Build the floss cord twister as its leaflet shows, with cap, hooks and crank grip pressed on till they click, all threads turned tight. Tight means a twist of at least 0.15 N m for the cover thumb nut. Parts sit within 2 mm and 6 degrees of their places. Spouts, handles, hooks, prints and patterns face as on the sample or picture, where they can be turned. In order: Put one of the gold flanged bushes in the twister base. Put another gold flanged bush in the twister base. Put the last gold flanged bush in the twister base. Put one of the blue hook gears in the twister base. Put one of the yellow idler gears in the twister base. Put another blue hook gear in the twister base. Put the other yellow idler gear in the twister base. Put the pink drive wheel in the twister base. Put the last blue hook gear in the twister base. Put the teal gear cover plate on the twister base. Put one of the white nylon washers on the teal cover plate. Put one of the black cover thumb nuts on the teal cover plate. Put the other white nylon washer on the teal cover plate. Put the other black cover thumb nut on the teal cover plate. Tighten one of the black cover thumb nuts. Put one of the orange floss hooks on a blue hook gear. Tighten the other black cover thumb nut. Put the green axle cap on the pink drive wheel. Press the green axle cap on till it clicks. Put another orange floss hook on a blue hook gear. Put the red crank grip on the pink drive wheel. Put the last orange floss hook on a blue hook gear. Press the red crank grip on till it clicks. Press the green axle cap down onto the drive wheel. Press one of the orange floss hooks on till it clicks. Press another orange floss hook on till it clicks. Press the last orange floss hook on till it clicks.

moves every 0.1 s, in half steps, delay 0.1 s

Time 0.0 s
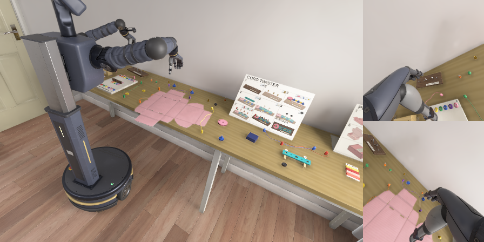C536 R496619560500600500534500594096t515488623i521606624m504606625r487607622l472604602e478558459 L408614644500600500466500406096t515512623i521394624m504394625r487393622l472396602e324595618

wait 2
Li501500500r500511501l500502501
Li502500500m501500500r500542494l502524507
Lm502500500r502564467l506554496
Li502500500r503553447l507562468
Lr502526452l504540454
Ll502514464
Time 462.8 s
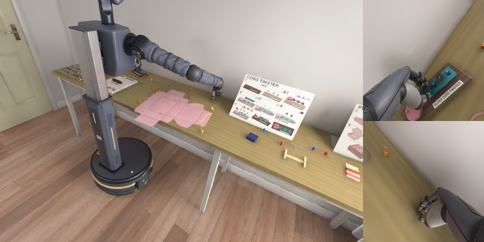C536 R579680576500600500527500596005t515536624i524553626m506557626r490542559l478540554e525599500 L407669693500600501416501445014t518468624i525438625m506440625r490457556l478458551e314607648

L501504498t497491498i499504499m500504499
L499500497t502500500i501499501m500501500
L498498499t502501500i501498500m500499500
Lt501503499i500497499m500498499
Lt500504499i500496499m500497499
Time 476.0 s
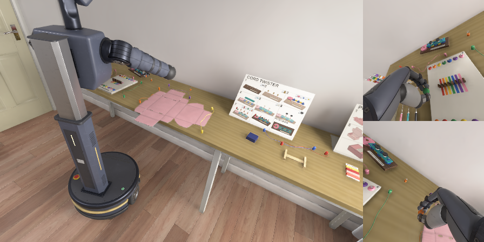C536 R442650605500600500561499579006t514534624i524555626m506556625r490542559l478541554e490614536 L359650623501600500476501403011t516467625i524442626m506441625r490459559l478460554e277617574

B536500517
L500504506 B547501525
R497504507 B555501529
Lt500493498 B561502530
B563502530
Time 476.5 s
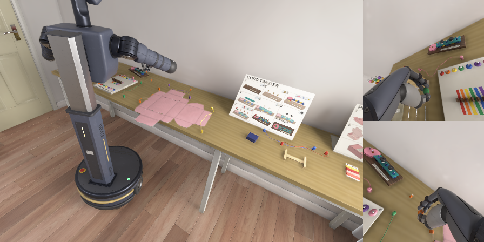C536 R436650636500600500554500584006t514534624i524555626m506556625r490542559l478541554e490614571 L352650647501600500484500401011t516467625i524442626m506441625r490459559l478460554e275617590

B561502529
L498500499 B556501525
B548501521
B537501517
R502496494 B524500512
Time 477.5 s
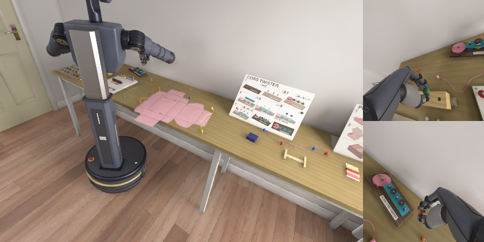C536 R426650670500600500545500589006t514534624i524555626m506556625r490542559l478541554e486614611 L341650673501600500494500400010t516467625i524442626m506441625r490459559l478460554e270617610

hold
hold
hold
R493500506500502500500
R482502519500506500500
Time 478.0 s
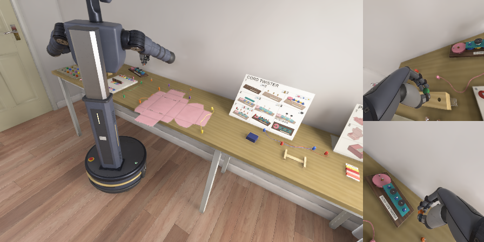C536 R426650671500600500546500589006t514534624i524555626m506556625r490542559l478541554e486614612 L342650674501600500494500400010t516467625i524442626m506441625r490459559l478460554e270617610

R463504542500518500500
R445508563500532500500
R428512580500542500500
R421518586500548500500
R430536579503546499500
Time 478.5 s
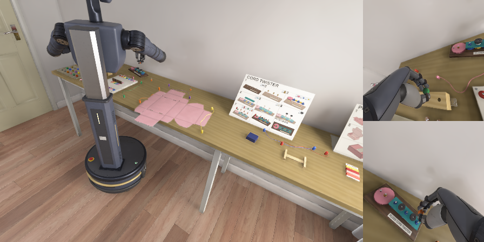C536 R411653688500600499570501571006t514534624i524555626m506556625r490542559l478541554e460617626 L341650674500600500494500400010t516467625i524442626m506441625r490459559l478460554e270617610

R445552563503540499500e386496530
R470548536502526501500
R488534515502512501500
R499520502502504501500
hold
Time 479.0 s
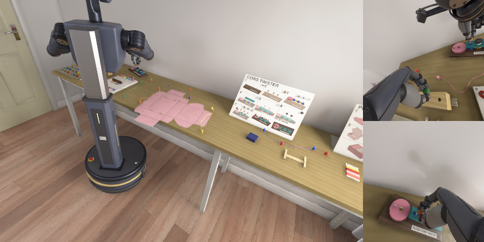C536 R403664697500600500583500555006t515534624i524555626m506556625r490542559l478541554e443617629 L341650674501600500494500400010t516467625i524442626m506441625r490459559l478460554e270617610

hold
hold
R501508503
R502518505
R502518505
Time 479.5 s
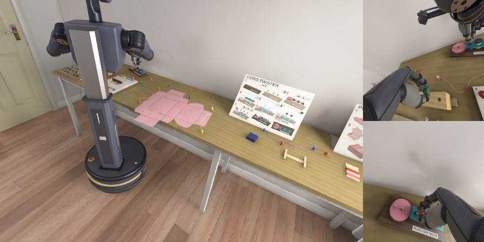C536 R403665697500600500583500556006t515534624i524555626m506556625r490542559l478541554e443618629 L341650674501600500494500400010t516467625i524442626m506441625r490459559l478460554e270617610

R501512503
R498508499
R499508497
R501510498
R502510501
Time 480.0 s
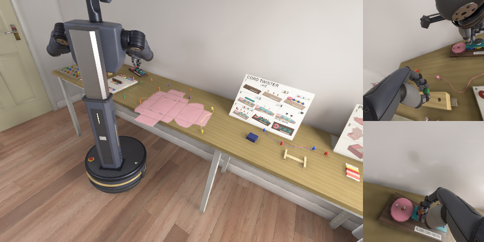C536 R403668698500600500583500556006t515534624i524555626m506556625r490542559l478541554e442619628 L341650674501600500494500400010t516467625i524442626m506441625r490459559l478460554e270617610

hold
hold
hold
R500500500t501505499i499496499
R500498500t500502500i500499500m500499500 L500498500
R500492500t500499500i500501500m500501500 L503498499
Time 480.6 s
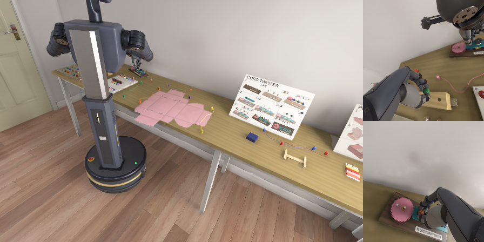C536 R403669698500600500583500556006t515534624i524555626m506555625r490542559l478541554e442619628 L341650674501600500494500400010t516467625i524442626m506441625r490459559l478460554e270617610

R500484500t500498500i500502500m500502500 L508498496500502500500
R500468500t500497500i500503500m500504500 L515498495500506500500
R505454498t500496500i500504500m500505500 L519498494500508500500
R525444486t501491500i499513499m500511500r500499503l500500502 L527498497500510500500
R552444470t501495500i499511499m500509500r500498503e568488495 L534496500500514500500
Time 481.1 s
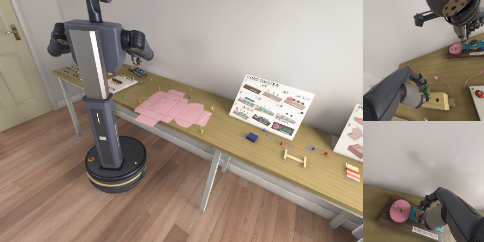C536 R404661697500600500583500556015t514530625i524559626m506560625r490542559l478541554e445616629 L345650673501600500490500401010t516467625i524442626m506441625r490459559l478460554e272618611

R583456456i500508499r500498504 L543496505500516500500
R604472445r500499503l500500502 L549498512500516500500
R611486437 L553500518500516500500
R612492435r500500502 L551502523500516500500
R612496433r500500502l501498503e608496433 L548504526502516501500
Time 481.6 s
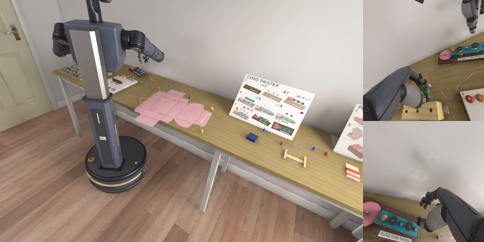C536 R428652684500600501583500556028t515526625i524568625m506568625r490540564l478541557e473618619 L357650676500600500475500403010t516467625i524442626m506441625r490459559l478460554e280619618

R612498433e606486426 L545506528502514501500
R610500434e600482420 L546506530500514500500
R610502434e592476413 L546506530500512500500
R610504434498504499500e585468408 L546506532500512500500
R611506432498510499500e578458405 L543508533501512498500
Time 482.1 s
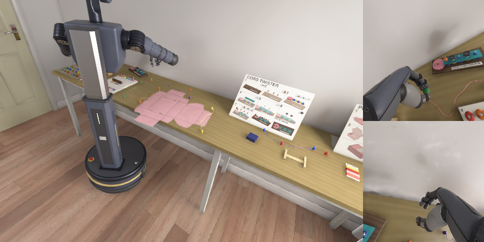C536 R458652667500600500583500555028t515526625i524568625m506568625r490540566l479539560e499612597 L369651684500600500463500407010t516467625i524442626m506441625r490459559l478460554e291619625

R609508432500514500500e570450404 L543510533501510498500
R608508433500516500500 L543510533502510501500
R608508433500518500500 L543512533502510501500
R609510432500520500500 L542512535501510498500
R607512431498522499500 L541514534501510498500
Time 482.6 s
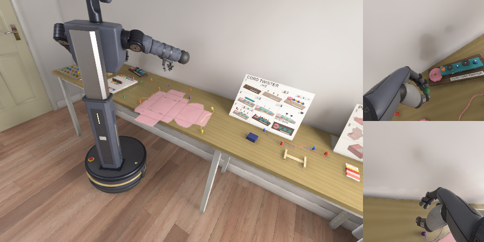C536 R487654649500600501590500543028t515526625i524568625m506568625r490540566l479539560e515595572 L381654693500600500454500411010t516467625i524442626m506441625r490459559l478460554e303618630

R605512430498524499500 L539516534500510500500
R605514430500526500500 L539520534502510501500
R605518430500528500500 L539522534502510501500
R605522430500530500500 L533524527500508500500
R602526431500534500500 L526522522501506498500
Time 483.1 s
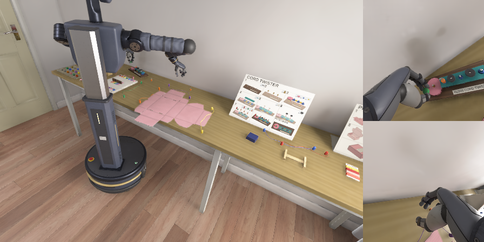C536 R516658630500600500598500521028t515526625i524568625m506568625r490540566l479539560e519573557 L391659702500600500446499416010t516467625i524442626m506441625r490459559l478460554e315617634

R590532435498536499500 L517522517501506498500
R574538444499536497500 L511522511502506501500
R547536464501528498500 L506518507
R521528484500516500500 L503514503500502500500
R506514496498508499500
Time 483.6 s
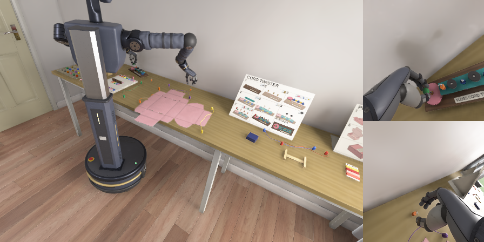C536 R535667617500600501600500492028t515526625i524568625m506568625r490540566l479539560e518570555 L395665706499600500442500419010t516467625i524442626m506441625r490459559l478460554e320617634

R501504498
hold
hold
hold
R499510502 L500506500
R497520503 L500512500
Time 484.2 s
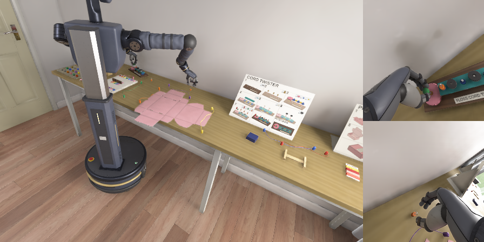C536 R535669617500600500600499490028t515526625i524568625m506568625r490540566l479539560e519572556 L395665706500600500442500419010t516467625i524442626m506441625r490459559l478460554e320617634

R497526503 L500516500
R499526502502500501500 L500516500
R500526500 L500514500
R499526497 L500510500
R498526499 L500508500
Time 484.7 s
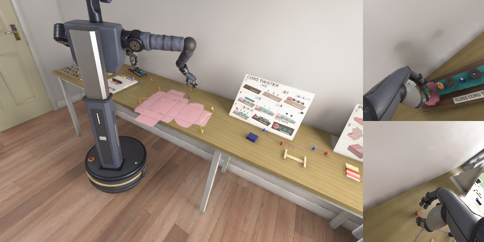C536 R535676617500600501600500490028t515526625i524568625m506568625r490540566l479539560e519577558 L395669706500600500442500419010t516467625i524442626m506441625r490459559l478460554e321618633

R500524500 L500508500
R500516500 L500508500
L500508500
hold
hold
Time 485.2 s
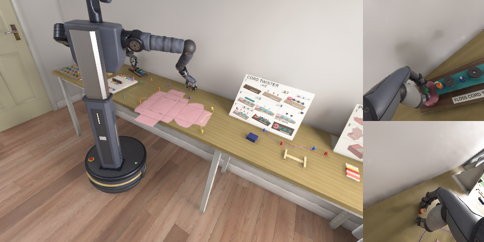C536 R535680617500600500600500490028t515526625i524568625m506568625r490540566l479539560e519579559 L395672706500600500442500419010t515467625i524442626m506441625r490459559l478460554e322619633

hold
Lt500496499i500502499m500501500e495494502
L500498500t501500500i500499500m500500501
L498494499t500502500i500498500m500498500
L498494499t500503500i500497500m500497499
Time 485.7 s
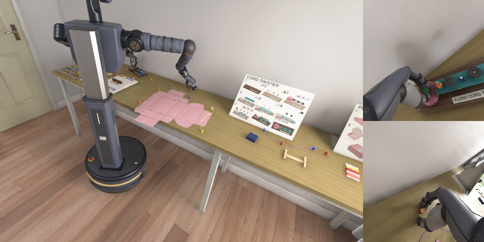C536 R535680617500600500600500490028t515526625i524568625m506568625r490540566l479539560e519579559 L395671706500600500442500419012t515468625i524441626m506440626r490459559l478460554e321618633

L500492500t500504500i500496500m500496499
L500492500t500504500i500493500m500495500r500500502l500500501
L501488503t500502500i500495500r500502503l500501504
L503484503r500502503
L503488503t500499500r500502503l501501504
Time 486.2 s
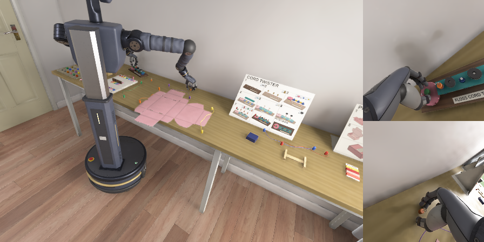C536 R535680617500600501600500490028t515526625i524568625m506568625r490540566l479539560e519579558 L395669706500600500442500419023t515473625i524435626m506435625r490460561l478460556e321617634

Lr500500502
Lr500500502
Lr500500502l500500501
Lt500495500i500506500m500504500r500499503l500500501
Lt500494500i500507500m500505500
Lt500494500i500507500m500505500
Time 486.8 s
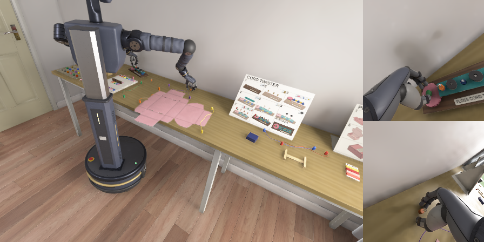C536 R535680617500600501600500490028t515526625i524568625m506568625r490540566l479539560e519579558 L396668707500600500442500419018t515470625i524437626m506436625r490460565l479461559e321617634

Lt500494500i500507500m500505500
Lt500495500i500507500m500505500
Lt499495500i500507500m500505500
Lt499494500i499505499m500506500
Lt500495500m500506500
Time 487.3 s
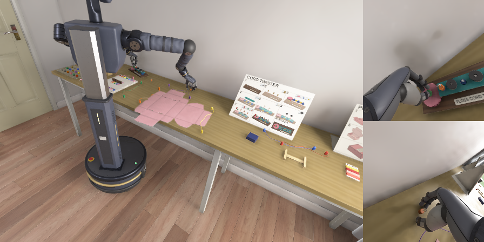C536 R535680617500600501600500490028t515526625i524568625m506568625r490540566l479539560e519579559 L396668707500600500442500419001t515462625i524447626m506444626r490460566l479461560e321617634

Lt500496499i499503499m500502499
L500502500t501488495i499506498m500504497r500500498l500500499
L498504499t502479491i497511496m499508495r500500497l501500497
L498502499501500498500t502486495i498507497m499505497
Lt501497499i499502499m500501500r500500497l501499497
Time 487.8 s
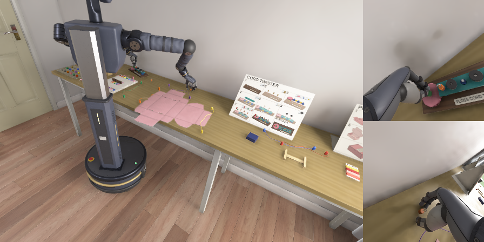C536 R535680617500600501600500490028t515526625i524568625m506568625r490540566l479539560e519579559 L396668706500600500442500419000t514455623i523450626m506448624r490460564l479461558e321617634

L500500500t501498499i500502499r500500497l501500497
Lt501498499i500502499m501500500r500500497l500500498
Lm500501500r500499498l500499498
L500506500
L500514500499500502500l500499500
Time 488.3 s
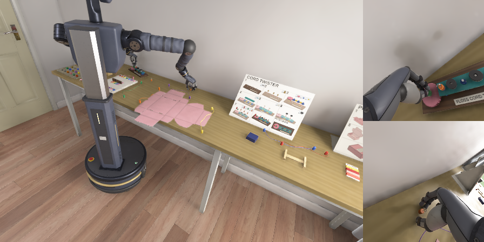C536 R535680617500600501600500490028t515526625i524568625m506568625r490540566l479539560e519579559 L396668707501600500442501419000t515457624i524449625m506447625r490459560l479460554e321617634

L499520497t501492497i499504498m500503498l500500501
L498528499t503482493i497509497m499508496
L498534499t504474487i496514494m499512493r499499499l500500499
L497538501i496513494r499499498l500499498
L497538501t504478490i496510495m499509495r500499497
